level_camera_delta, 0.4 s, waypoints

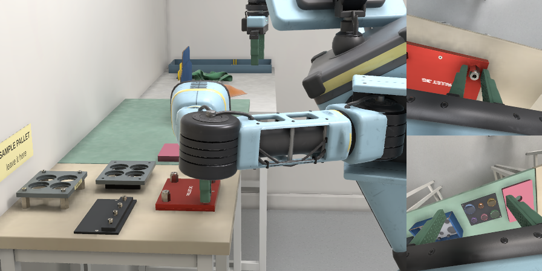R 152 264 1806, 0 100 0, -22 0 -98, 110. L -3 479 1276, 0 100 0, -9 0 -100, 25. Base. Camera 511, 0 26 96, 100 2 0

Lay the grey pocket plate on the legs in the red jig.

L469473530500515500518 B500500500
